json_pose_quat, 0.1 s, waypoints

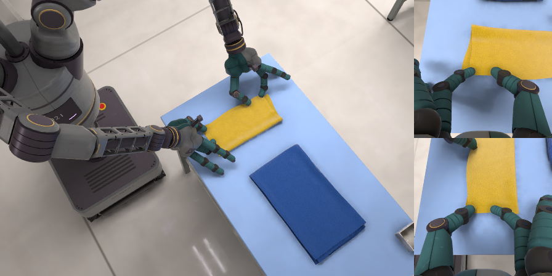R 506 470 808, 0 62 -78, 100 0 0, 43, tips 0 -38 231, 37 154 215, 0 33 234, -37 164 206. L 463 746 808, 61 0 -79, 1 -100 1, 43, tips 0 37 231, 37 -164 207, 0 -34 234, -37 -164 207. Camera 1093 177 2396, -34 17 -93, 54 84 -5
{"right": {"position": [0.506, 0.470, 0.808], "rotation": [0.233, -0.666, -0.669, -0.233], "gripper": 0.043, "thumb": [0.000, -0.038, 0.231], "index": [0.037, 0.154, 0.215], "middle": [0.000, 0.033, 0.234], "ring": [-0.037, 0.164, 0.206]}, "left": {"position": [0.463, 0.746, 0.808], "rotation": [0.005, 0.946, 0.007, 0.324], "gripper": 0.043, "thumb": [0.000, 0.037, 0.231], "index": [0.037, -0.164, 0.207], "middle": [0.000, -0.034, 0.234], "ring": [-0.037, -0.164, 0.207]}}

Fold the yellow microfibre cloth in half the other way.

{"right": {"position": [0.504, 0.469, 0.801], "rotation": [0.232, -0.673, -0.664, -0.228], "gripper": 0.044, "index": [0.037, 0.159, 0.211], "middle": [0.000, 0.034, 0.235], "ring": [-0.037, 0.165, 0.206]}, "left": {"position": [0.462, 0.746, 0.803], "rotation": [0.003, 0.946, 0.010, 0.324], "gripper": 0.044, "middle": [0.000, -0.035, 0.235], "ring": [-0.037, -0.165, 0.206]}}
